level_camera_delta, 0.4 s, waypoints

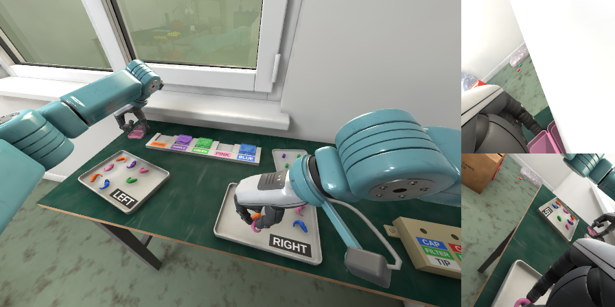R 44 302 141, 0 100 0, -91 0 41, 0, tips 16 35 124, 16 55 125, 7 44 66. L -347 343 495, -1 100 0, 100 1 -6, 30, tips 15 -15 124, 15 -77 125, 7 -44 73. Base. Camera 357, 0 67 74, 100 0 0

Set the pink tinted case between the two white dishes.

R500500500t501506498i501495498m500500500 L504481496500502500485t501494499i501507499m500500496
